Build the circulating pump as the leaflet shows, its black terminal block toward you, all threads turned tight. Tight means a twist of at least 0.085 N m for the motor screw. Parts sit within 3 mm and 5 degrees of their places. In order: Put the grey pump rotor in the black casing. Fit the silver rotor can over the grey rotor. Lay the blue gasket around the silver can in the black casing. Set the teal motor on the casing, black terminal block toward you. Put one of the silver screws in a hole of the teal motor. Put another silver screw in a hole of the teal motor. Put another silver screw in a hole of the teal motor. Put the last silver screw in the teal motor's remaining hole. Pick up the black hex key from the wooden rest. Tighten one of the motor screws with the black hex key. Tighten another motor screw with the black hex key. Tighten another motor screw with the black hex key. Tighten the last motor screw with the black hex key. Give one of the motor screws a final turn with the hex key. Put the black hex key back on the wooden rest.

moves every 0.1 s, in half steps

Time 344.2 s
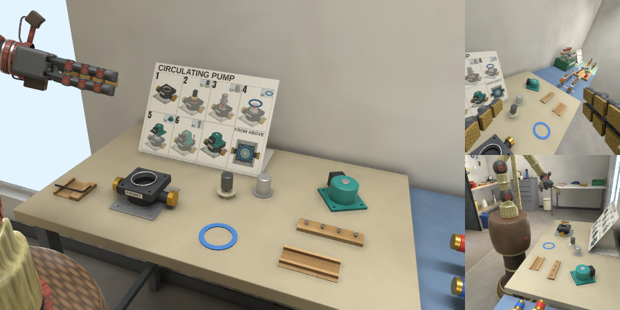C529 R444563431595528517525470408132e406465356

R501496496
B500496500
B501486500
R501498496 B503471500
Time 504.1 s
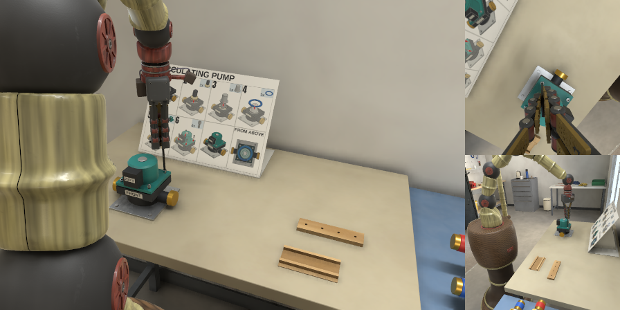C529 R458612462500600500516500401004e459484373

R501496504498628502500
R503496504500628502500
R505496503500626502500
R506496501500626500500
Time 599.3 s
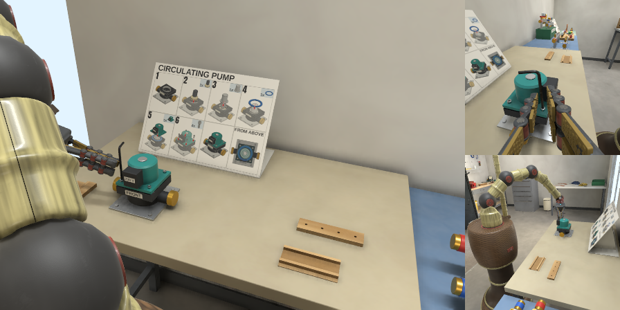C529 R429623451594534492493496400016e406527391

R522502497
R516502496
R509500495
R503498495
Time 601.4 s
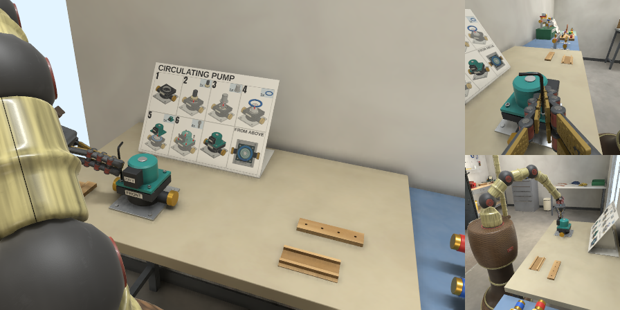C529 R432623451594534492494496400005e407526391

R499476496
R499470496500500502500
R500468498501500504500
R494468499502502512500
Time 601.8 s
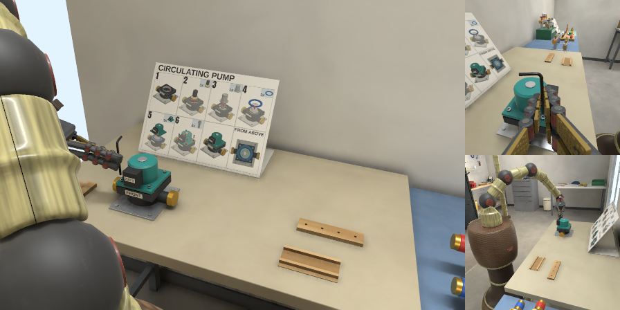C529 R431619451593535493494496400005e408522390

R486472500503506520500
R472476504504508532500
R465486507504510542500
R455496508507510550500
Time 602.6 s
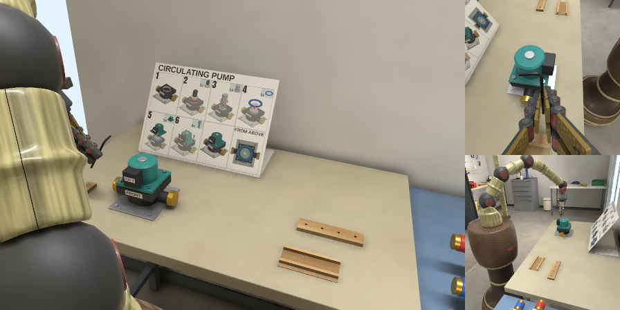C529 R416618455559580488483497401005e418505384

R451524511511510553500
R453524508511510553500
R453526508513510553500
R453526508515510554500
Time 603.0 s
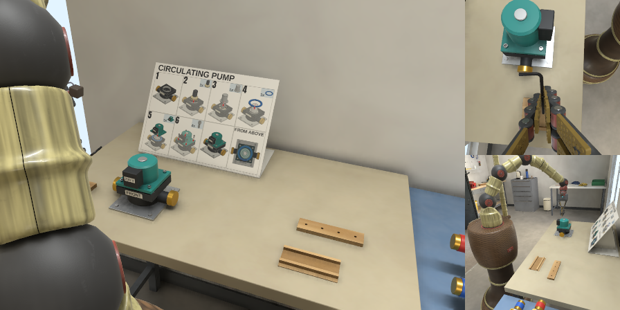C529 R408623457531595491478498403005e425499382

R457530508515510554500
R459532508515510552500
R463536507515510550500
R469540506516510546500
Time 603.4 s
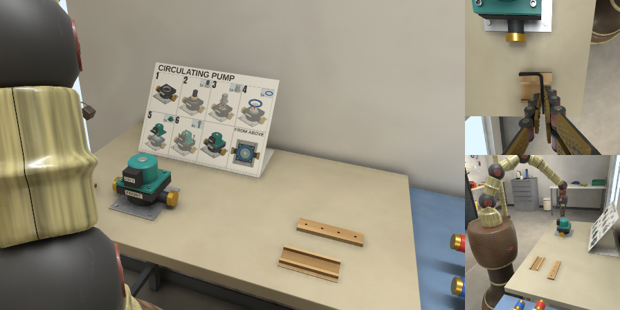C529 R398630459496600500471499404005e433496380

R476540505516508542500
R486540502512506531500
R494536501509504521500e511524521
R498528498e503522520
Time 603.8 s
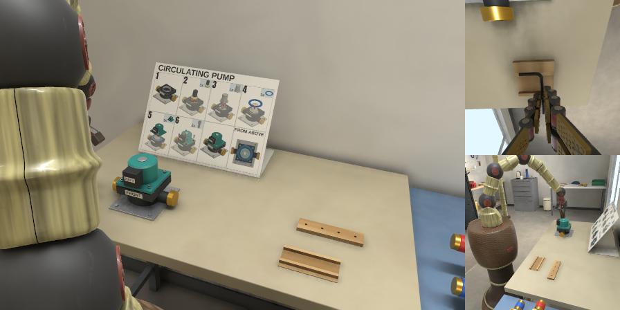C529 R394639461470595511466500406005e437499381

R499518496e498518516
R501506496500500502500e497514510
R501498496e497508508
Re497508508
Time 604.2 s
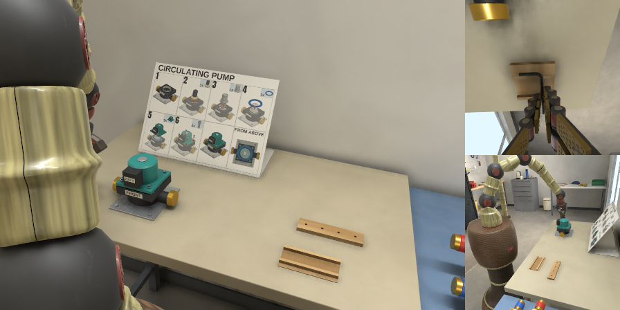C529 R394642461468594512466500406005e437500382

hold
hold
R500504498
R500512498
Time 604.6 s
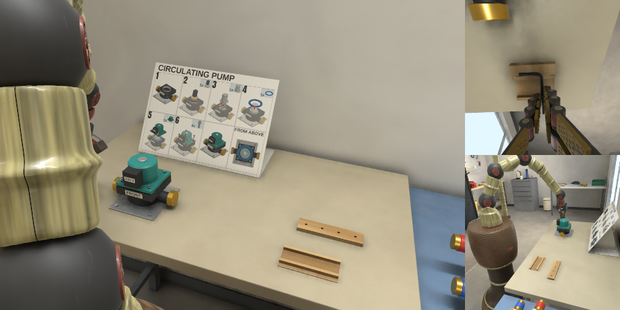C529 R394643461468594512466500406005e437500383

R502520498
R502520498
R501516496
R499508496
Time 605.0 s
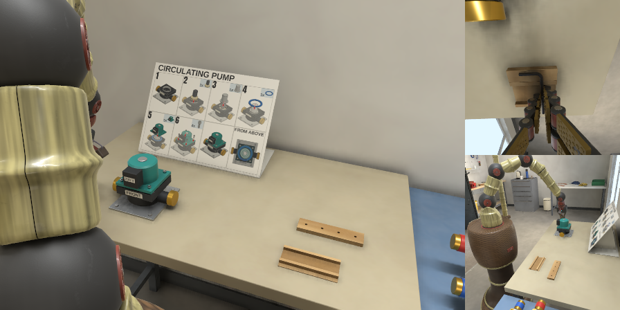C529 R394647461468594512466500406005e437503384

R499502496
hold
hold
R501498496500500500512
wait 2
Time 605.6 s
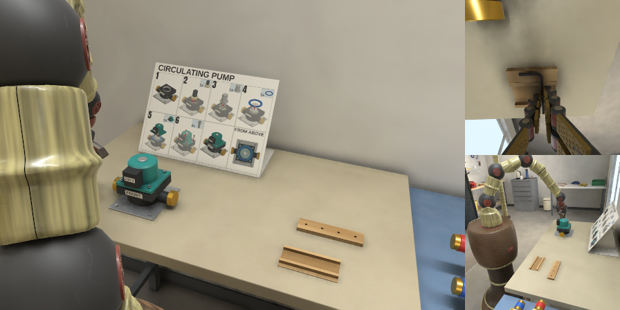C529 R394647461468594512466500406005e437504385

hold
hold
hold
hold
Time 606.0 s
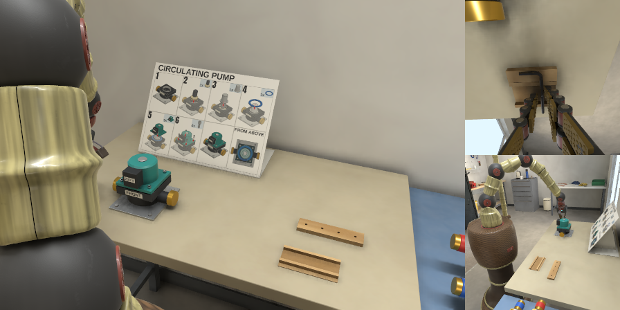C529 R394647461468594512466500406017e437504385

hold
R499492496
R499486496
R500472498
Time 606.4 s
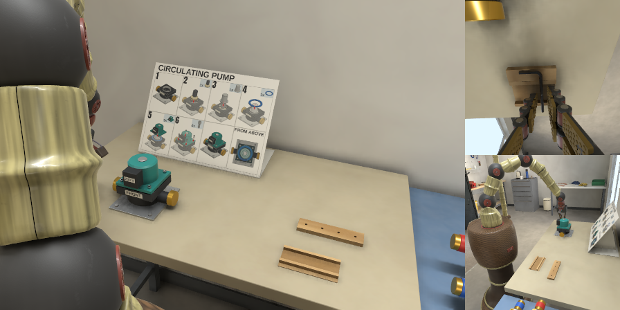C529 R394646461468594512466500406018e437503384

R502462498500498498540
R503450494499496492540
R503446490496492486540
R502440488493486477540
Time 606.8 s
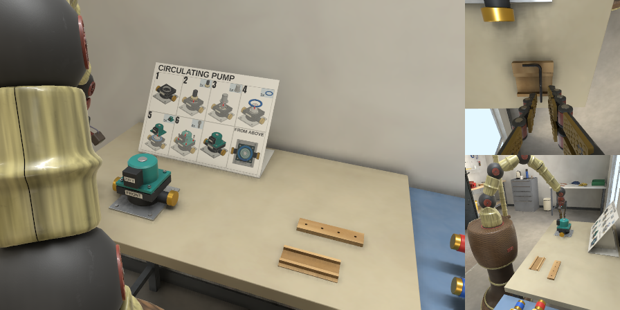C529 R394638460472595510468500405020e437498381

R507442481491480467540
R511442476490474459540
R514444470492472453540
R516444468493470448540
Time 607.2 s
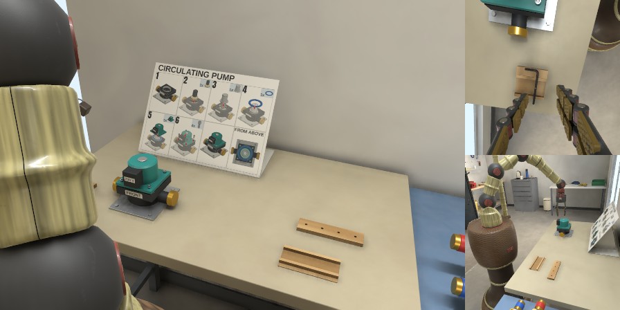C529 R396626455500600500487500401056e431493377

R519446463495470448539
R519446463497472448500
R519446461501472449500
R519446461503472449500
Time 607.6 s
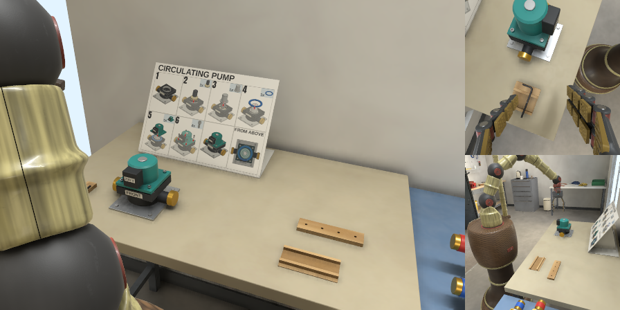C529 R400617450530595502505500400087e423491372

R519448461505470449500
R519450461509472448500
R519452461511472450500
R515454466512474456500
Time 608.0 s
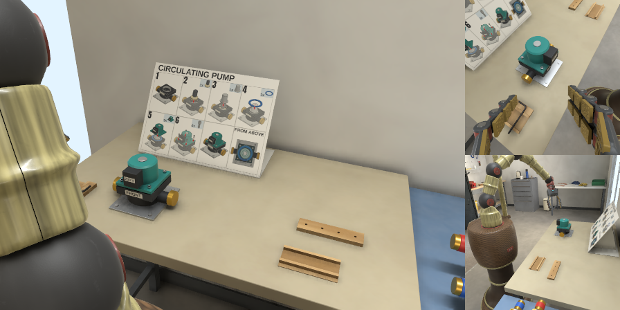C529 R404606442561577518527500404090e416490364

R514460470511478464500
R509470477508486473500
R506480485506490483500
R503490492503496492500
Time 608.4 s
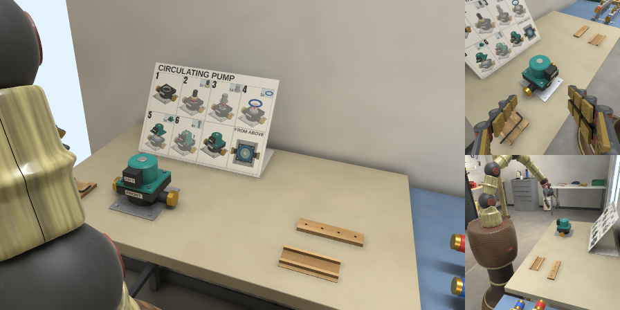C529 R405601438570565528537500407090e412489359

R503494495501498496500
R501496496
hold
hold
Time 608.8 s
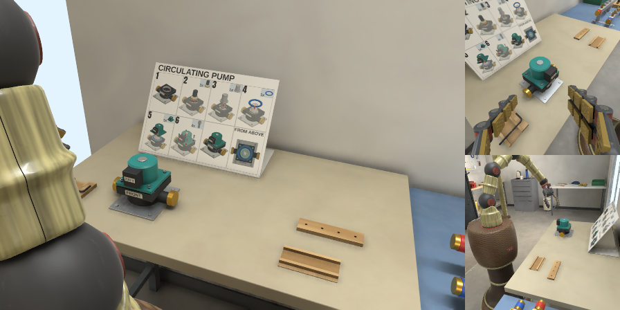C529 R405601438571564529537500407090e412489359

hold
hold
hold
hold
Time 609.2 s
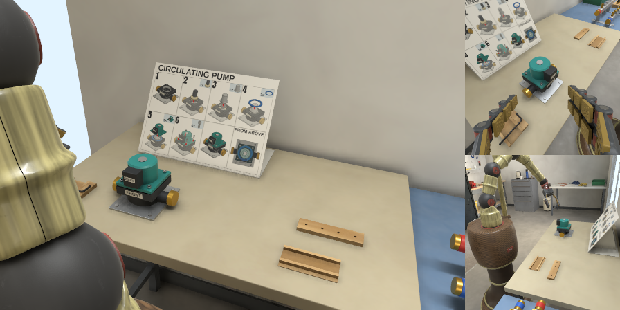C529 R405601438571564529537500407090e412489359

hold
hold
hold
hold
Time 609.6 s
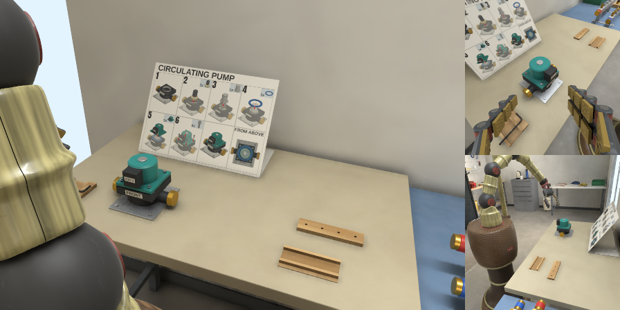C529 R405601438571564529537500407090e412489359

done
